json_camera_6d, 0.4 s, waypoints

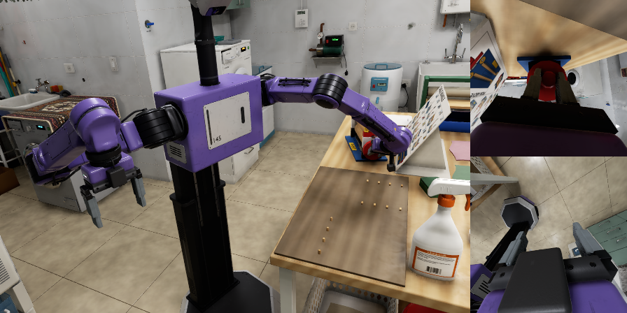R -258 120 734, 8 91 42, -72 34 -60, 94. L 579 -16 1354, 2 21 98, -98 -18 6, 31. Base. Camera 661, -9 -91 -42
{"right": {"position": [-0.258, 0.120, 0.734], "rotation": [0.687, 0.250, -0.683, -0.722, 0.343, -0.601], "gripper": 0.094}, "left": {"position": [0.579, -0.016, 1.354], "rotation": [-0.185, 0.962, -0.202, -0.982, -0.176, 0.062], "gripper": 0.031}, "base": [0.000, 0.000, 0.000]}

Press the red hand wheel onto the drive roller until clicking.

{"right": {"position": [-0.259, 0.120, 0.735], "rotation": [0.687, 0.249, -0.683, -0.722, 0.343, -0.601], "gripper": 0.094}, "left": {"position": [0.580, -0.018, 1.366], "rotation": [-0.185, 0.962, -0.202, -0.982, -0.176, 0.062], "gripper": 0.018}, "base": [0.000, 0.000, -0.001]}
